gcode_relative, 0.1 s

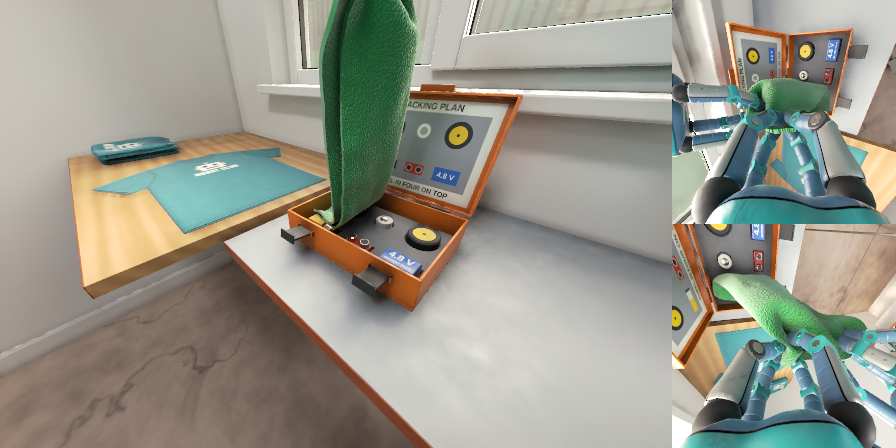R 517 -60 338, -16 43 -89, -9 89 45, 0, tips 0 -4 122, 13 0 125, 0 10 123, -7 0 124. L 462 -19 360, 31 -40 -86, -95 -10 -29, 8, tips 0 10 123, 8 0 123, 0 -12 125, -8 0 123. Base. Head 0 33. Camera 167 0 261, 84 0 -55, 0 -100 0

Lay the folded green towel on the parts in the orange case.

T1 G91 G1 X-6.5 Y-6.3 Z-7.6 A-0.2 B-0.1 C0.1 S0.0
T2 G91 G1 X-7.0 Y-6.4 Z-8.1 A-0.2 B0.3 C0.0 S0.0
